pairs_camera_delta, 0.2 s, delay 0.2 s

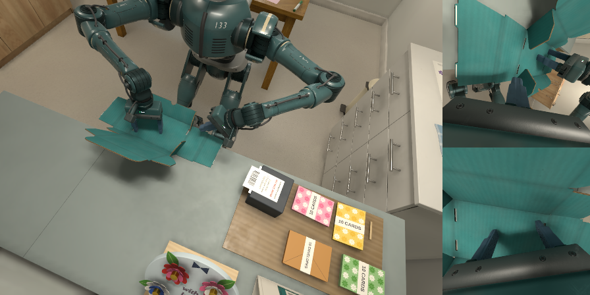R -268 -67 831, -10 63 77, -99 -6 -8, 78. L -64 -70 814, -76 14 63, -57 -60 -55, 0. Base. Camera 741, 10 -47 -88

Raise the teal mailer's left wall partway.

R: position x=+1 y=+3 z=+16 rotation rx=+1.6 ry=-0.2 rz=-0.3 | L: position x=+70 y=+37 z=+10 rotation rx=-0.4 ry=-1.6 rz=+0.3 | base forward=+0 left=+0 turn_left=+0.0
